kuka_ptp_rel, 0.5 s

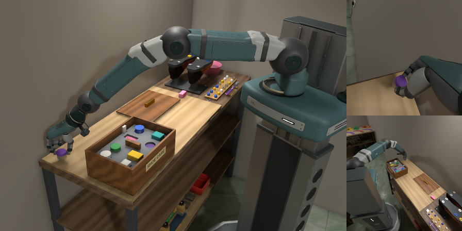R joints 39 80 54 8 -10, 643 -459 54, -3 -10 -99, 85 -52 2, 18, tips 15 23 124, 16 67 125, 7 44 70. Torso joints 770. Base. Camera 923 529 774, -54 -68 -50, -79 61 4

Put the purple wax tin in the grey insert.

PTP_REL {A1 0.44, A2 -22.85, A3 30.83, A4 -8.34, A5 0.04}
GRIP(2.8)
SET_thumb({thumb_x 0.0, thumb_y -0.6, thumb_z 0.9})
SET_middle({middle_x 0.0, middle_y 0.1, middle_z -3.1})
